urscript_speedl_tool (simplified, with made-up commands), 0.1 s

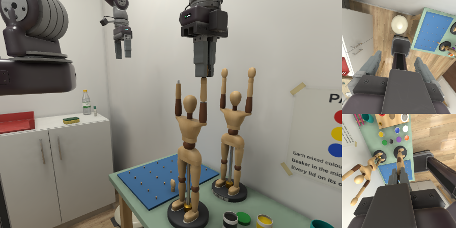R 75 -8 423, 2 100 0, -81 2 -59, 11. L -228 -90 910, 0 100 0, 61 0 -79, 94. Base. Camera 400, 0 21 98, 100 0 0

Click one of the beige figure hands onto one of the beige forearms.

right: speedl(in_tool([0.001, 0.000, 0.021, 0.00, 0.00, 0.00]), a=5)
right: rq_move(197)
left: speedl(in_tool([0.000, 0.000, 0.000, 0.00, 0.00, 0.00]), a=5)
left: rq_move(0)
set_base([0.000, 0.000, 0.00])
